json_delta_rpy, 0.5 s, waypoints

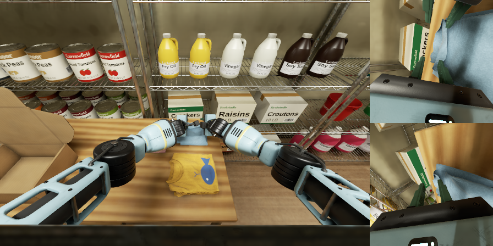R 710 -103 856, 77 26 -59, -61 1 -79, 32. L 707 -7 854, 77 -23 -59, -61 1 -79, 33. Base. Head 0 44. Camera 105 0 1439, 72 0 -69, 0 -100 0

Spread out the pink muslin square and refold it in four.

{"right": {"position": {"x": -7.1, "y": -0.3, "z": 49.4}, "rotation": {"roll": -0.1, "pitch": 3.3, "yaw": -0.1}}, "left": {"position": {"x": -7.0, "y": 1.4, "z": 49.5}, "rotation": {"roll": 0.1, "pitch": 3.3, "yaw": 0.2}}, "base": {"forward": 0.0, "left": 0.2, "turn_left": 0.0}, "head": {"pan": 0.0, "tilt": -0.1}}
